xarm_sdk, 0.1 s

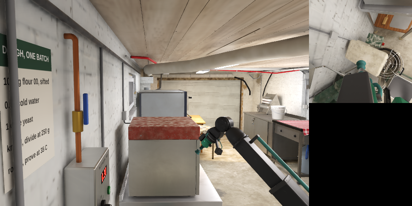R 536 593 1379, 33 56 -76, 56 -76 -32, 40. Camera -608 809 1713, 100 -1 -9, -1 -100 0
arm.set_servo_cartesian([536.0, 592.5, 1378.6, -157.1, -34.4, 23.0])
arm.set_gripper_position(850)

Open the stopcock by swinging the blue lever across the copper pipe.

arm.set_servo_cartesian([496.0, 622.9, 1402.4, -154.7, -39.2, 25.3])
